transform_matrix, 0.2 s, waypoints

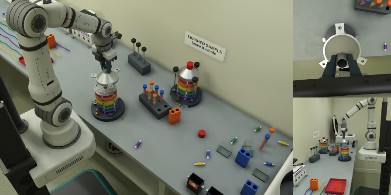R 368 99 277, 0 0 -100, 20 -98 0, 25. Base. Camera -146 -852 1203, 43 54 -72, 79 -62 0
matrix: 0.979 0.205 0.002 0.368 0.205 -0.979 -0.001 0.099 0.002 0.001 -1.000 0.277; gripper: 0.025
base: 0.000 0.000 0.000

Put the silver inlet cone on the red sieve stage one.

matrix: 0.980 0.199 0.000 0.361 0.199 -0.980 0.002 0.110 0.001 -0.002 -1.000 0.253; gripper: 0.000
